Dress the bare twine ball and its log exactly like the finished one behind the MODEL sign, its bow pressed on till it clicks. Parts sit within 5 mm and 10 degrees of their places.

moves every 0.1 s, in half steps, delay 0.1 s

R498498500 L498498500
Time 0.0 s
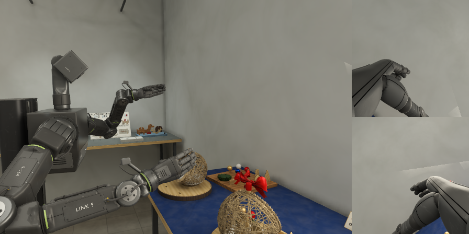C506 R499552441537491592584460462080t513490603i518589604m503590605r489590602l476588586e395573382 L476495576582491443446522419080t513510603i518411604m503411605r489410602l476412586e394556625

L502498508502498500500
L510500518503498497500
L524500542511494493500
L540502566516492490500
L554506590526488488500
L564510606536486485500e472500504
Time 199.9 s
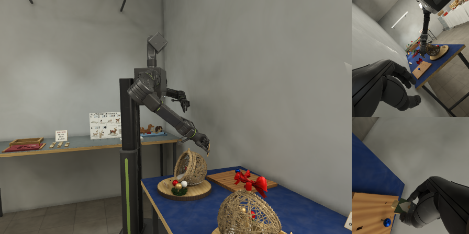C506 R535580579567573489514502599013t512521604i513556605m505538553r491536547l482535543e456493536 L518538742510591459478542588022t512478604i520444606m505443605r492466556l482467550e441488787

R350510490515444494500
R358528472514452490500
R368548453511462487500
R380566438507470484500
R399578431504478483500
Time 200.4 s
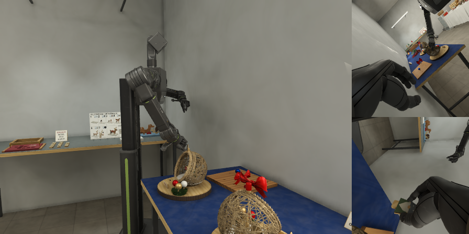C506 R508584576569570519479494598013t512521604i513556605m505538553r491536547l482535543e455487535 L518538742510591459478542588022t512478604i520444606m505443605r492466556l482467550e441488787

R422580432500484484500
R443572443499490488500
R466556461498494492500
R482538476
R491520490498500499500
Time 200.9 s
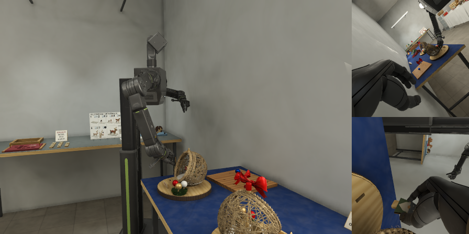C506 R495597566573563526470495595013t512521604i513556605m505538553r491536547l482535543e451498537 L518538742510591459478542588022t512478604i520444606m505443605r492466556l482467550e441488787

hold
hold
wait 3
R500500500
R502500500
hold
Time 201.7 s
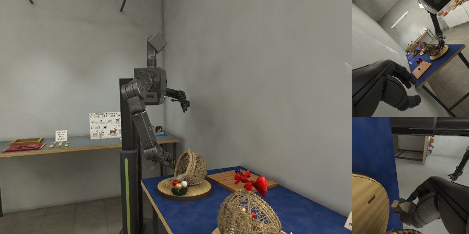C506 R494600564573563525470496595013t512521604i513556605m505538553r491536547l482535543e450500538 L518538742510591459478542588022t512478604i520444606m505443605r492466556l482467550e441488787

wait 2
R497504497
R491508490
R485514481501498498500
R479520474
R477524471
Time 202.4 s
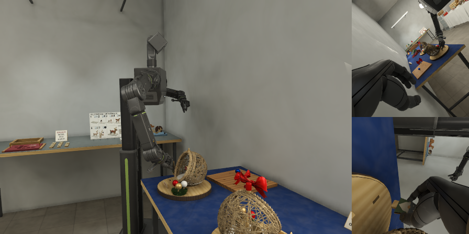C506 R493601562574562526470496595013t512521604i513556605m505538553r491536547l482535543e449503539 L518538742510591459478542588022t512478604i520444606m505443605r492466556l482467550e441488787

R479524472
R483518479500498500500
R489512486
hold
hold
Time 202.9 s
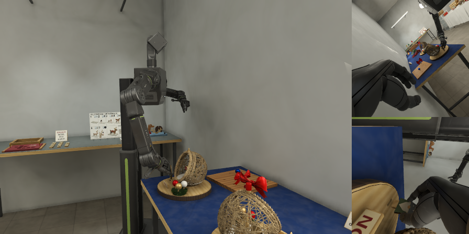C506 R490605558574562527469496595013t512521604i513556605m505538553r491536547l482535543e449507540 L518538742510591459478542588022t512478604i520444606m505443605r492466556l482467550e441488787

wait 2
R500502500501500498500
R496502499504500491500
R494504499506500482500
R489506498509502475500
R489508498508502473500
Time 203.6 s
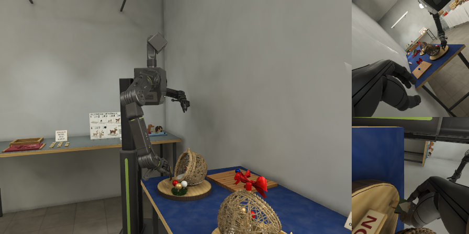C506 R489605558576559528468496595013t512521604i513556605m505538553r491536547l482535543e448509541 L518538742510591459478542588022t512478604i520444606m505443605r492466556l482467550e441488787

R491510498505502478500
R496510499503500487500
R498508500
R498506500
R496502499
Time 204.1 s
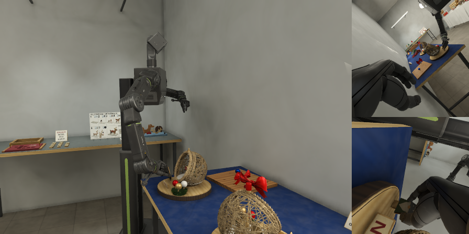C506 R488607558583547530468496595013t512521604i513556605m505538553r491536547l482535543e446516545 L518538742510591459478542588022t512478604i520444606m505443605r492466556l482467550e441488787

R496502499
R500502500498500509500
R504502501495500515500
R509502502493500522500
R511502504491500525500
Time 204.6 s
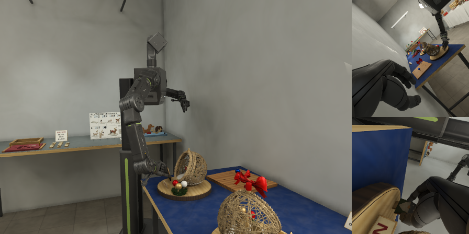C506 R488607557581552529468496595013t512521604i513556605m505538553r491536547l482535543e447514544 L518538742510591459478542588022t512478604i520444606m505443605r492466556l482467550e441488787

R509502504492500520500
R507504503495500515500
hold
hold
hold
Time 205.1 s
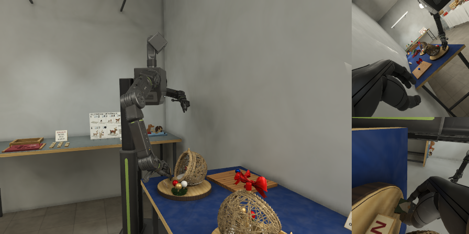C506 R489608558574561527469496595013t512521604i513556605m505538553r491536547l482535543e448511542 L518538742510591459478542588022t512478604i520444606m505443605r492466556l482467550e441488787

hold
Rt501508499i501492498
Rt500503499i500497499
Rt500499500i500501500
Rt500499500i500501500
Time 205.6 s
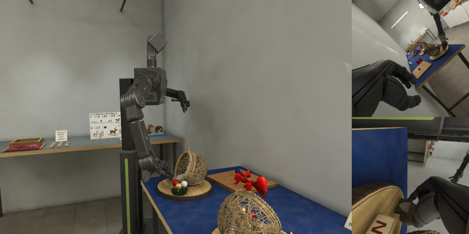C506 R489608558574562527469495595014t512521604i513557605m505538553r491536547l482535543e448511542 L518538742510591459478542588022t512478604i520444606m505443605r492466556l482467550e441488787

Rt500498500i500502500
Rt500498500i500502500
Rt500496500i500504500
Rt500498500m500499503r500498502l500500501
Rm500500505r500499502l501498503
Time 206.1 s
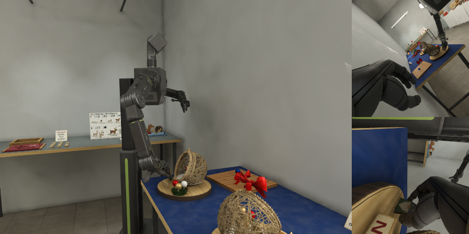C506 R489608558574562527469495595019t512517605i513561605m505538553r491536547l482535543e448511542 L518538742510591459478542588022t512478604i520444606m505443605r492466556l482467550e441488787

Rm500500505r500498506l501498504
Rm500500505r500500504l500499503
R496496499498500500500m500499504r500500502l500500502
R489490498r500500502
R476480495496502499500m500500502l500500501
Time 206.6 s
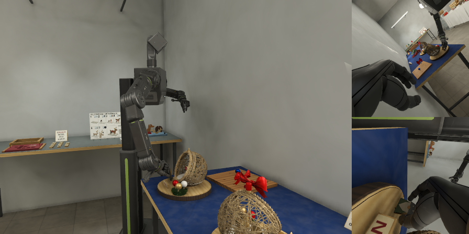C506 R489608558574562527469496595020t512517604i513562605m505536561r492535552l482533548e448511542 L518538742510591459478542588022t512478604i520444606m505443605r492466556l482467550e441488787

R468474493493502497500l500500501
R463472490493502497500r500500502l500500501
R467474491l501500501
R478482495498502499500l501500501
hold
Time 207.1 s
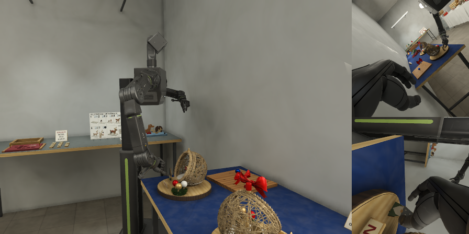C506 R483604556575562524470500595020t512517604i513562605m505537562r492534555l482533549e447503539 L518538742510591459478542588022t512478604i520444606m505443605r492466556l482467550e441488787

Rl500500501 L500500500
hold
hold
hold
hold
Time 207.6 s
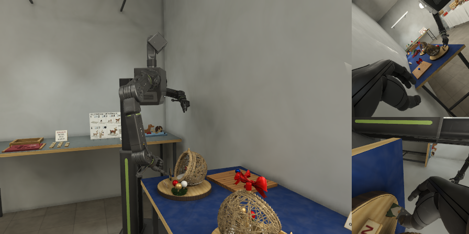C506 R482603556575562523471500596020t512517604i513562605m505537562r492534555l482533550e447503539 L518538742510591459478542588022t512478604i520444606m505443605r492466556l482467550e441488787

hold
Rt500498501i500503501m500500503
Rt500490501i501511501m499502515
Rt500481500i503519500m498518534
Rt501477498i504521498m499539538
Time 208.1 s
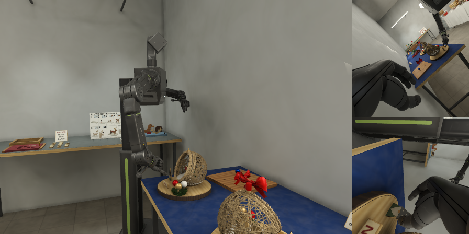C506 R482603556575562523471500596030t512511605i513570607m505537572r492534555l482533550e447503539 L518538742510591459478542588022t512478604i520444606m505443605r492466556l482467550e441488787

Rt501482497i505514498m501546525
Rt500490498i505508498m502534508
Rt500496499m501519500
Rm500509500
hold
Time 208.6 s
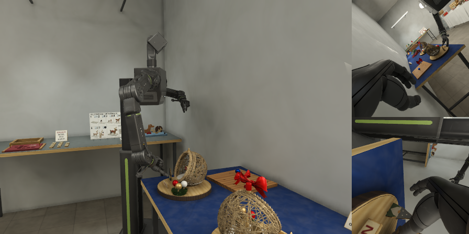C506 R482603556575562523471500596080t512490603i520589604m505587605r492534555l482533550e447503539 L518538742510591459478542588022t512478604i520444606m505443605r492466556l482467550e441488787

R499498502t500507501i500495501m500496500
R496490509502502501500t500513501i500488501m500489500
R495480522506504501500t500516501i500485501m500488500
R494460543515508503500t500514500i500487500m500488500
R493442565524514505500t500513500i500487500m500488500
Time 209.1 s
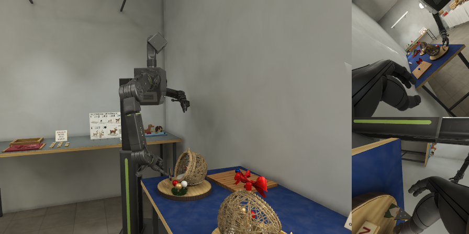C506 R482602557575562523472499596065t513501604i520578605m505580605r492534555l482533550e447501539 L518538742510591459478542588022t512478604i520444606m505443605r492466556l482467550e441487787

R499422584531520511500t500507500i500495500m500488500
R507410597537526518500t500505500i500495500m500495500
R519404598539530528500t500500501i500499500
R531406595540532538500t500505500i500497500m500499500r500500499l500500499
R545414584536534549500t500501500r500499500l501500500
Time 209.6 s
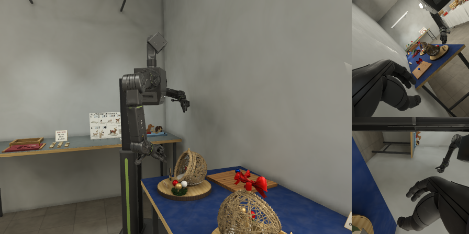C506 R482588572573564525486479597041t513513604i520566605m505567605r492534555l482533550e452490536 L518538742510591459478542588022t512478604i520444606m505443605r492466556l482467550e441487787

R555424569532536556500t500502500
R566436552527538561500t500499500m500498500
R572450536521540563500
R579462520515542564500
R584472509511544563500
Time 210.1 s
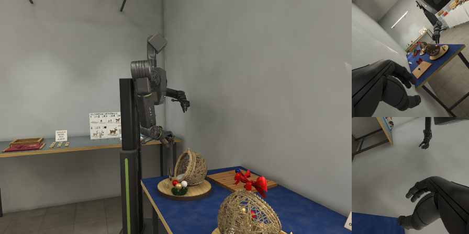C506 R494574585549584522526461588037t513515605i520564605m505565605r492533556l483533550e463473536 L518538742510591459478542588022t512478604i520444606m505443605r492466556l482467550e441487787

R587480496508548562500
R591488485506552558500
R593496474503556555500
R595502467499558549500
R586504463498554542500
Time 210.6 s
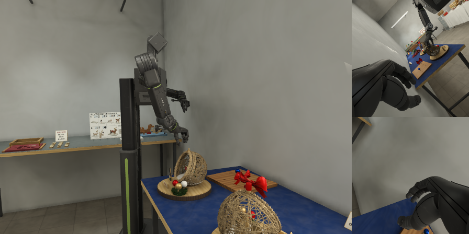C506 R511571583518597515566477571037t513514605i520564605m505565605r492533556l483533550e466468536 L518538742510591459478542588022t512478604i520444606m505443605r492466556l482467550e441487787

R573506462498550533500e459548493
R562506465498544527500
R564510464498546525500
R574514456496554526500
R588518444492564527500
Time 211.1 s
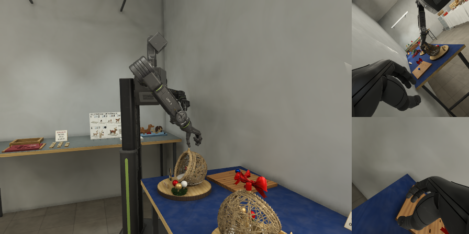C506 R524573577499599512589496545037t513514605i520564605m505565605r492533556l483533550e458480535 L518538742510591459478542588022t512478604i520444606m505443605r492466556l482467550e441487787

R595520434489572525500e502610508
R596522430489576521500e516614515
R594522428488578517500
R592524427487578513500
R589526425485578508500
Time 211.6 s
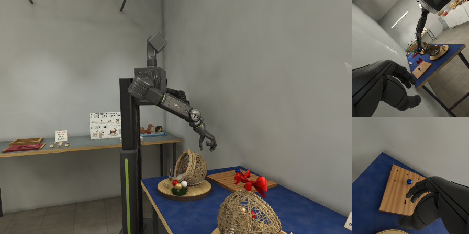C506 R542577564487599510599513499037t513514605i520564605m505565605r492533556l483533550e461502538 L518538742510591459478542588022t512478604i520444606m505443605r492466556l482467550e441487787

R589526424484578504500
R586528422483578498500
R585530418482578494500
R585532416479578491500
R585536414478576487500
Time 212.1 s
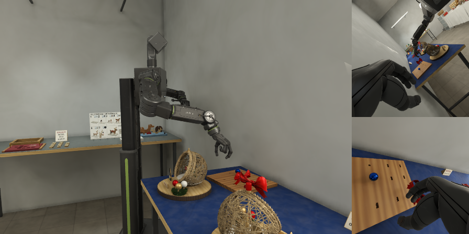C506 R559583549490599507585512449037t513514605i520564605m505565605r492533556l483533550e472521547 L518538742510591459478542588022t512478604i520444606m505443605r492466556l482467550e441487787

R584540412477572483500
R573546419477562481500
R560550432477550483500
R542550451483534488500
R523544468488520493500
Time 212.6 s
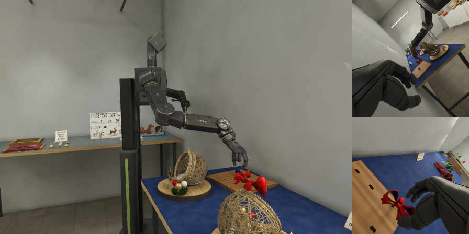C506 R574590535500600498558498418037t513514605i520564605m505565605r492533556l483533550e486529557 L518538742510591459478542588022t512478604i520444606m505443605r492466556l482467550e441487787

R510532481
hold
hold
hold
hold
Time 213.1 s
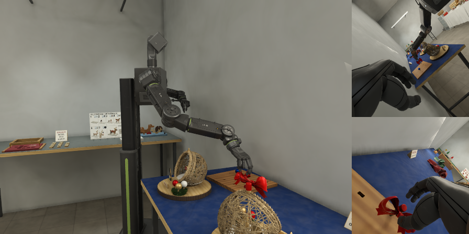C506 R578596530503600493550492414037t513514605i520564605m505565605r492533556l483533550e492532563 L518538742510591459478542588022t512478604i520444606m505443605r492466556l482467550e441487787

hold
hold
hold
R496500499
hold
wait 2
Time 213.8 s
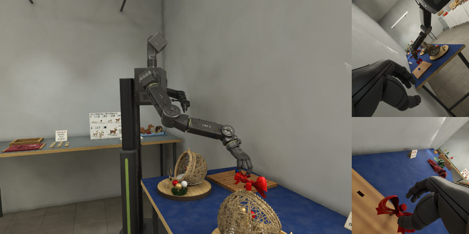C506 R577596530503600492550492414037t513514605i520564605m505565605r492533556l483533550e492532563 L518538742510591459478542588022t512478604i520444606m505443605r492466556l482467550e441487787

hold
R498502499498500499500
R498508499496502499500
R500520498
R500528498496502499500
R500526498496502501500
R500520498
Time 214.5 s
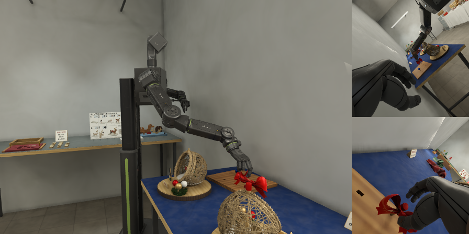C506 R577599530503599490549489414037t513514605i520564605m505565605r492533556l483533550e493533565 L518538742510591459478542588022t512478604i520444606m505443605r492466556l482467550e441487787

R498512499
hold
hold
hold
hold
